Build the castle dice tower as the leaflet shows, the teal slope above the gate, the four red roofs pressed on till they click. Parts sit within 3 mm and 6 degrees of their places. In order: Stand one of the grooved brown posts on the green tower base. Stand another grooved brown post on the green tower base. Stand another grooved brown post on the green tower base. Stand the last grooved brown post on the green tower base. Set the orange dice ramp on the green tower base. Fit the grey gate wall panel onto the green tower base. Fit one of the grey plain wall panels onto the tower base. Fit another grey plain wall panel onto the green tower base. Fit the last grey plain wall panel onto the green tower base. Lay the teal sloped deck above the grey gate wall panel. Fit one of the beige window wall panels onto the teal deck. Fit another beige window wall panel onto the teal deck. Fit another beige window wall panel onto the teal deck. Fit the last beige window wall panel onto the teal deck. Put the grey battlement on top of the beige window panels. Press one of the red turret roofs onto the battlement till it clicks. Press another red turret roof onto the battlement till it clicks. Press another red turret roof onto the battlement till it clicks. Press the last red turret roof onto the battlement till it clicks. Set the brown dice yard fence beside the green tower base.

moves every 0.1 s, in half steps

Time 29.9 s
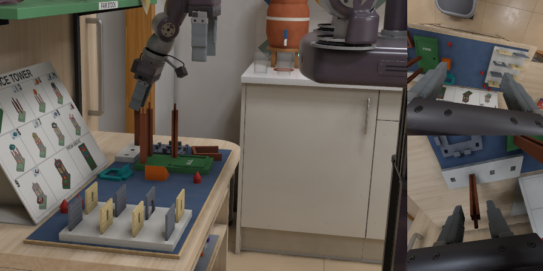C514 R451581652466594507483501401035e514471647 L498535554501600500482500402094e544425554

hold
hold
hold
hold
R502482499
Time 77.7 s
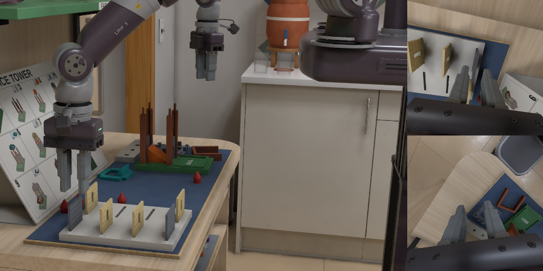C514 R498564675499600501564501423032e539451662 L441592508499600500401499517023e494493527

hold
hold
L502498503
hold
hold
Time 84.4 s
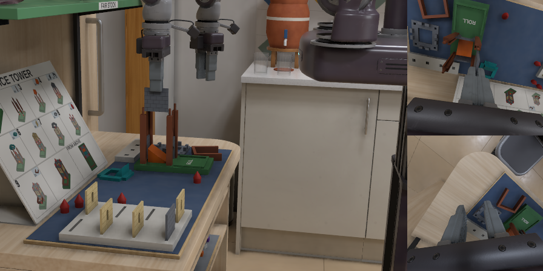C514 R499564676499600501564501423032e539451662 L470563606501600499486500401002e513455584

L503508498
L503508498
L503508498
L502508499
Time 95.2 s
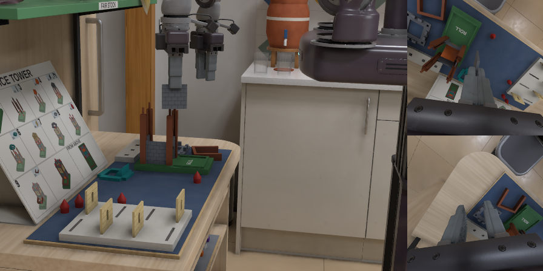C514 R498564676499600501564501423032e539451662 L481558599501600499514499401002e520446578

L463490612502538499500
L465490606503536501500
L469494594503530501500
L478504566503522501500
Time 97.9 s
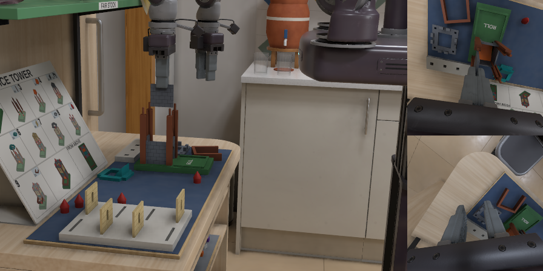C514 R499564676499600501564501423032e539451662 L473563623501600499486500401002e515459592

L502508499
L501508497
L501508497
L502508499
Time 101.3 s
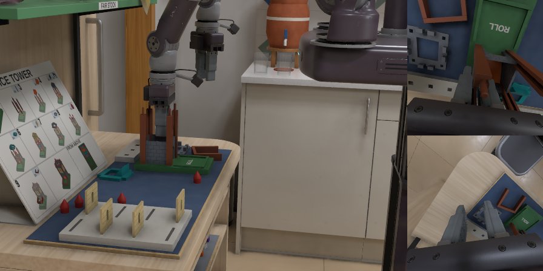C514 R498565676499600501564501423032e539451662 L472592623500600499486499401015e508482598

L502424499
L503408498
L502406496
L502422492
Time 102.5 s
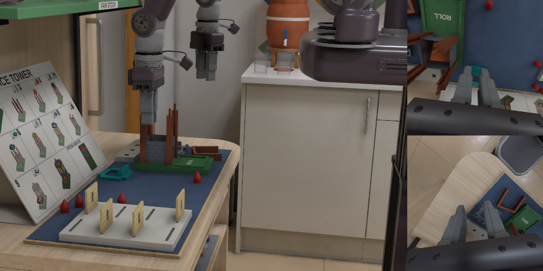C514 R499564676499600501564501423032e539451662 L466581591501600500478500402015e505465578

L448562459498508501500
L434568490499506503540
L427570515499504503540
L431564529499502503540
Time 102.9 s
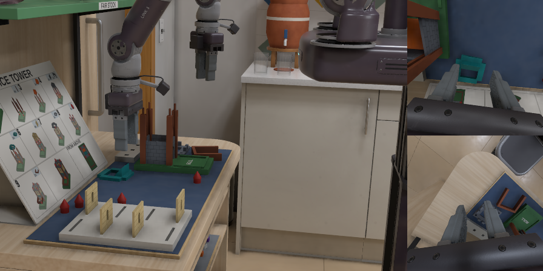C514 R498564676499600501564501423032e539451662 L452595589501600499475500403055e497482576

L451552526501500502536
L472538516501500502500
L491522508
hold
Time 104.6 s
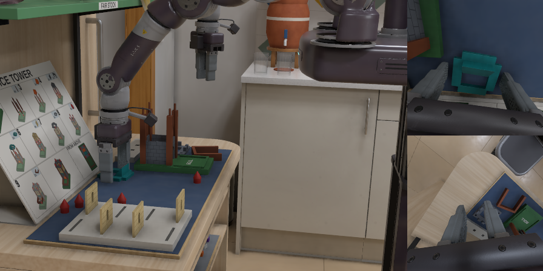C514 R499564676499600501564501423032e539451662 L447612592501600500474500404090e493505578

L503498498500500500465
hold
hold
hold
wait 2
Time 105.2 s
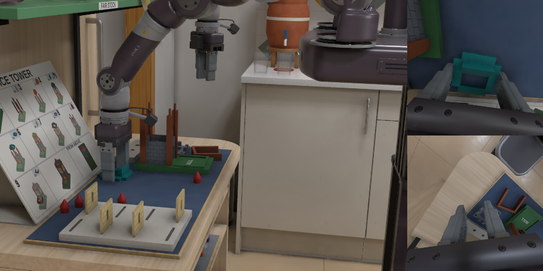C514 R498564676499600501564501423032e539451662 L447612592501600500474500404072e493505578

L503480498
L508458498
L522432494499498503500
L541416490497496502500
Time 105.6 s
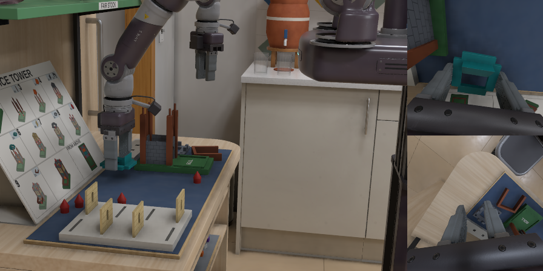C514 R498565676499600501564501423032e539451662 L449605592500600500474500403072e494495578

L553404488497496502500
L559400486496496500500
L560400488496496500500
L560402495494494501500
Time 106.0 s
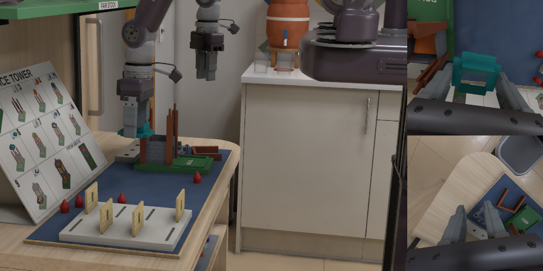C514 R499564676499600501564501423032e539451662 L461583589497600497477496403072e500471578

L555410514494494501500
L544424539494494501500
L531446570494494501500
L520468590494494501500
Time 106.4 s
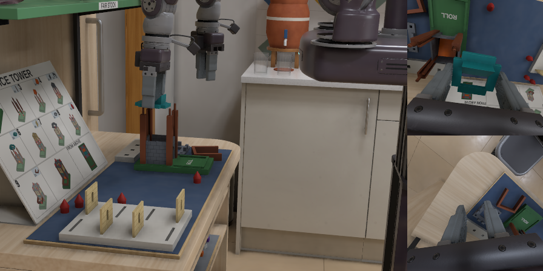C514 R499564676499600501564501423032e539451662 L469569599495600492482491402072e510457583

L513494590495494503500
L513514578495494503500
L511530551497494502500
L507530528499496503500
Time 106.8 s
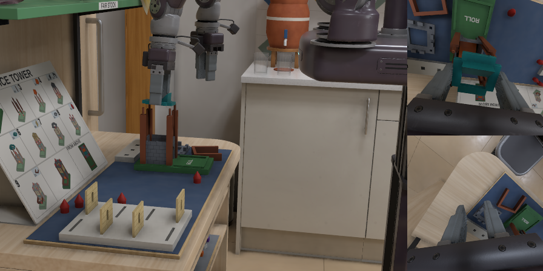C514 R498565676499600501564501423032e539451662 L471573614494599487486487402072e512462593

L503520510
L503506501
hold
hold
hold
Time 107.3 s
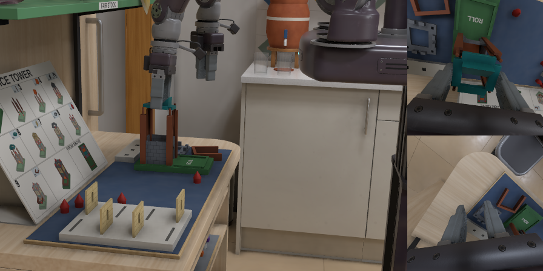C514 R499564676499600501564501423032e539451662 L471574614493599488487487402072e512464595

L500502496
L497504495
L498504497
L501504497
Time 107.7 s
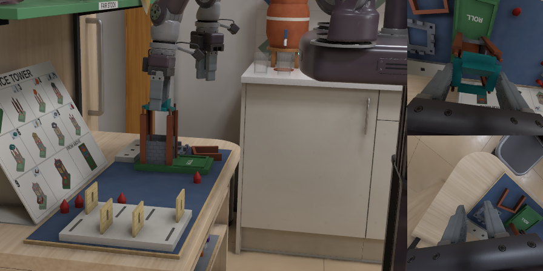C514 R498564676499600501564501423032e539451662 L471576614493599488487487402072e512465595

L505504497
L508504498
L505504501
L500506504
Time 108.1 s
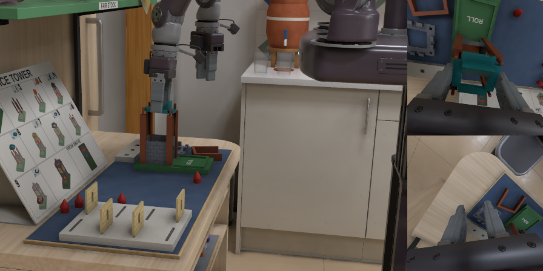C514 R499564676499600501564501423032e539451662 L472577614493599488487487402072e512466595

L499506503
L504506500
L505506497
L501504495
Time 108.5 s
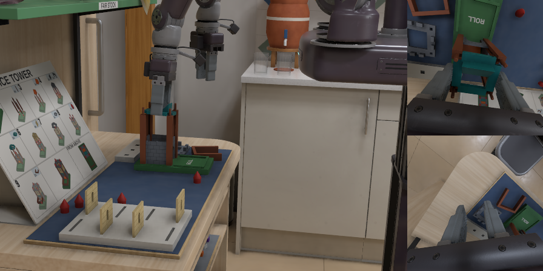C514 R498564676499600501564501423032e539451662 L472578615493599488487487402072e511467596

L500502496
hold
hold
hold
L502504496504500495500
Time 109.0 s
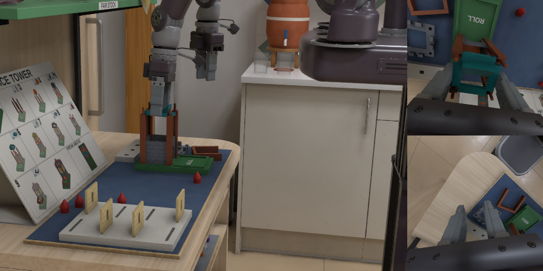C514 R498564676499600501564501423032e539451662 L471579614493599488487487402072e511468595

L502512496509500492500
L501520497516500491500
L501530497517500493500
L502544499512500493500
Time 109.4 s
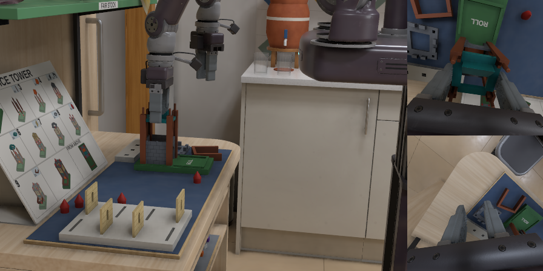C514 R499564676499600501564501423032e539451662 L471583614499600497486497401072e508471593

L502552499
L502548499
L502532499
L503516498
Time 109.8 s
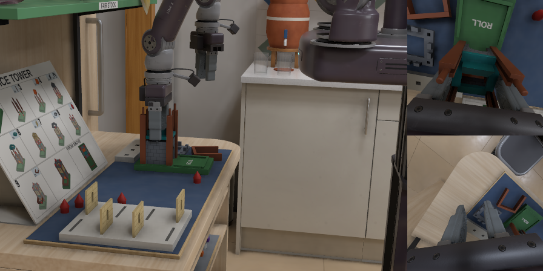C514 R498564676499600501564501423032e539451662 L471592614502600499486499401072e505479593

hold
hold
hold
L502498499500500500511
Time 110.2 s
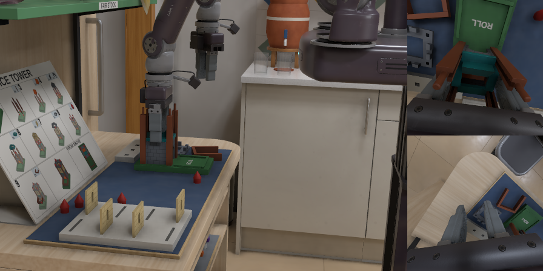C514 R499564676499600501564501423032e539451662 L471594614501600499486499401072e505479593

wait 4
L501498497
hold
hold
L502498499
L502494499
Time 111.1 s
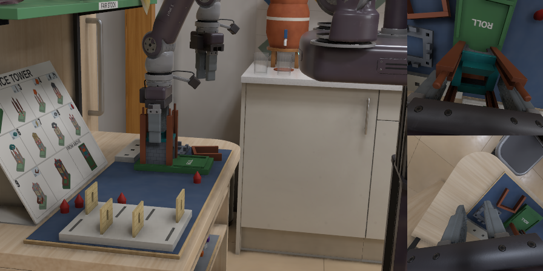C514 R499564676499600501564501423032e539451662 L471594614501600499486499401083e505479593

L502478499
L502458499
L502428499
L503410498
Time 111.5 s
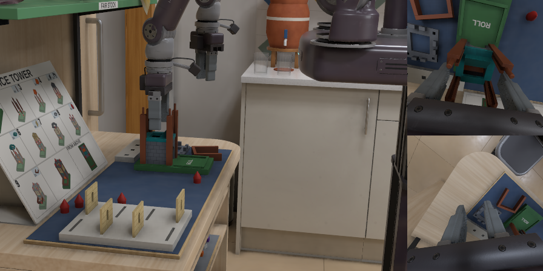C514 R498565676499600501564501423032e539451662 L471583614501600499486499401083e507472592

L504410495
L508428486500502500500
L517454465500506500500
L529472442500512500460
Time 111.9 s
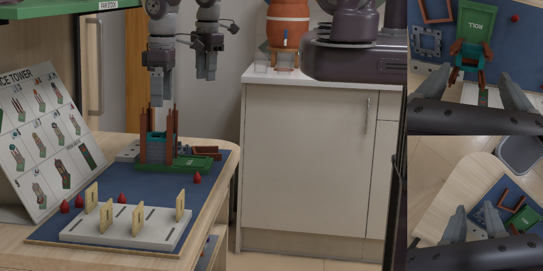C514 R499564676499600501564501423032e539451662 L474570610500600499483499401081e511460588

L542484418499516498460
L548486400499522498460
L545486390500528500480
L537488393500534500500
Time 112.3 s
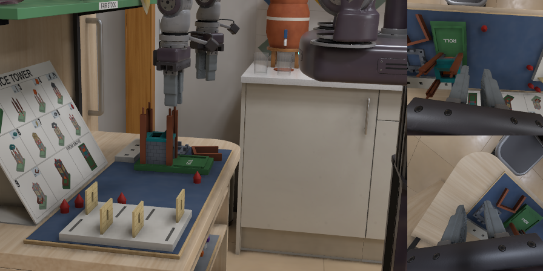C514 R499564676499600501564501423032e539451662 L482567590500600500466500406023e515451578

L532490396497538499500
L529492395497540499500
L529492395497542499500
L529490395498542501500
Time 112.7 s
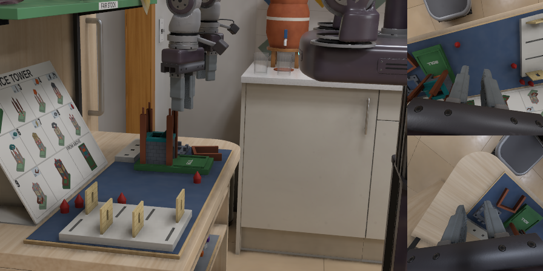C514 R498564676499600501564501423032e539451662 L488566569500600500441500420023e517445565

L528492398498540501500
L526496402499540498500
L519504410497542499500
L512512421497540499500
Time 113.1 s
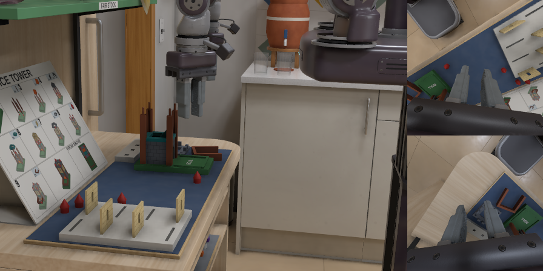C514 R499564675499600501564501423032e539451662 L492566550500600500420500440023e519443552

L505522432497540499500
L500530440498540501500
L498536445498542501500
L496540449498542501500
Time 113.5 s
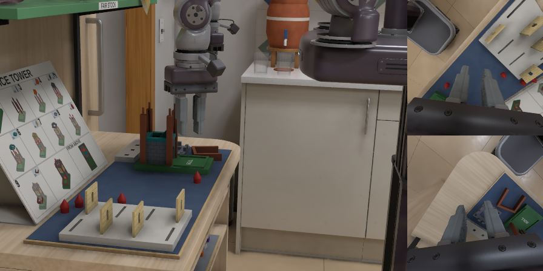C514 R498564676499600501564501423032e539451662 L492572538500600500406501466023e515448543

L492542451498542501500
L492542454498540501500
L492542454498540501500
L493542456498540501500
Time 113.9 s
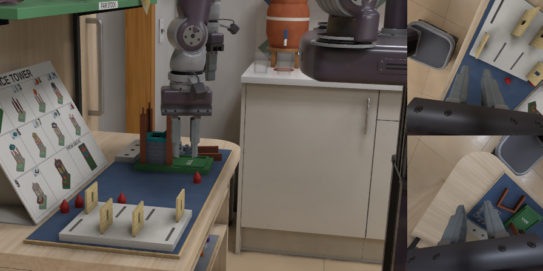C514 R498564675499600501564501423032e539451662 L490581529500600500400500494023e511456536

L494544457498538501500
L495544459500536500500
L496540470500526500500
L499534482498516501500
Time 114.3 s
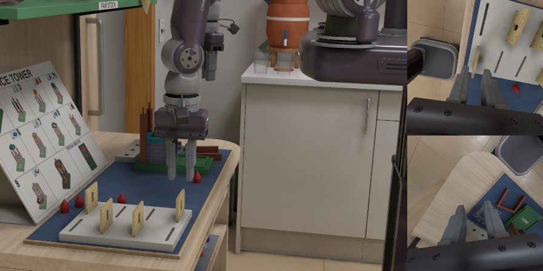C514 R498564675499600501564501423032e539451662 L489590521501600501401501516023e507465529

L501520495
L502506499
hold
hold
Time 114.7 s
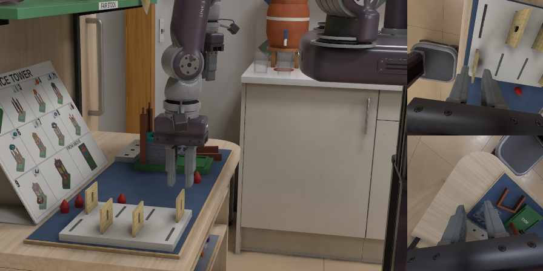C514 R499564675499600501564501423032e539451662 L489592521500600500402500517023e507467528

hold
hold
L501514502
L502532503
L504538502
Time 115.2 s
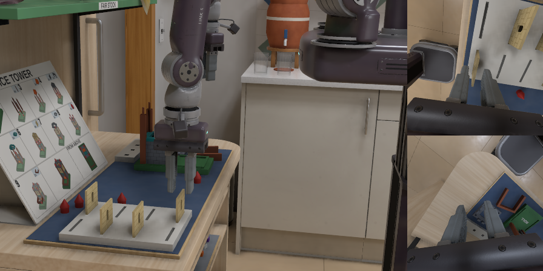C514 R499564675499600501564501423032e539451662 L489596521501600500402501517023e505470528

L501532502500500500500
L500518500
hold
L503498501
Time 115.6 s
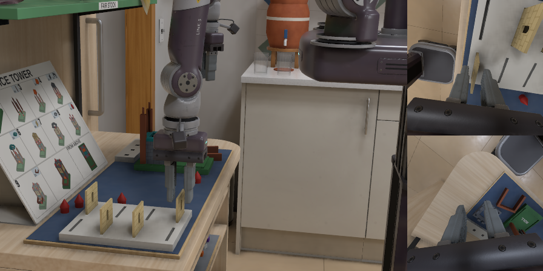C514 R498564675499600501564501423032e539451662 L489600521501600500402501517023e504475527

L503498501500500500476
L503498501
hold
hold
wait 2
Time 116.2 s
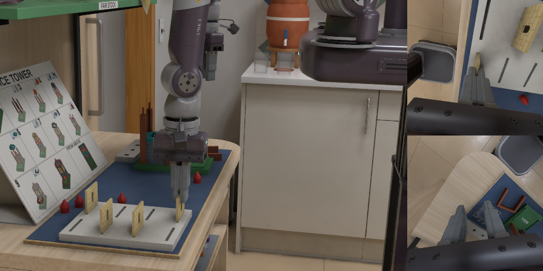C514 R498564675499600501564501423032e539451662 L489600521501600500402501517003e504475527

L503480501
L502460503
L499446519
L498440536
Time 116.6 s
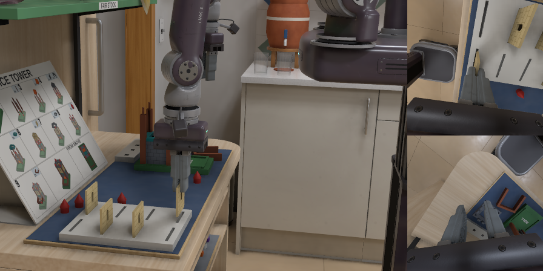C514 R498564675499600501564501423032e539451662 L489594523501600500402501517003e506468529

L496430556
L494420573
L493416583
L495418586502498499500
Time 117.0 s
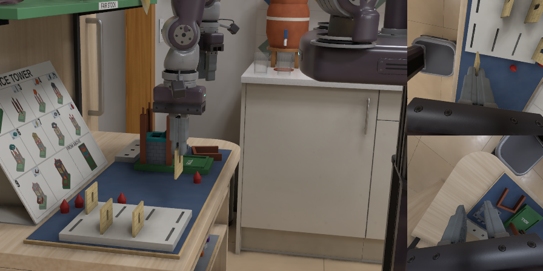C514 R498564675499600501564501423032e539451662 L487578536500600499402501517003e510455541

L493426592
L493438599
L491454607
L489468613502498499500
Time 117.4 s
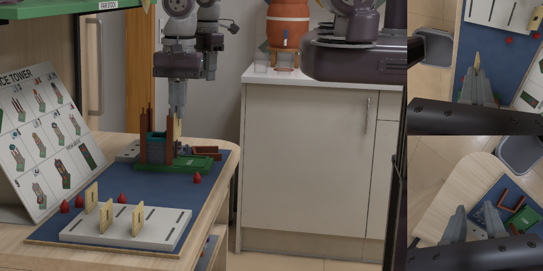C514 R499564676499600501564501423032e539451662 L485565556501600499401501517003e516445555

L490478617
L491484616503498501500
L492486618
L491486616
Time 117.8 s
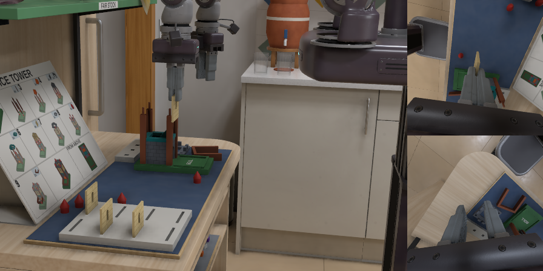C514 R498564676499600501564501423032e539451662 L483562579500600499401501515003e518445569

L490484617
L490486617504498500500
L492488609
L494492596
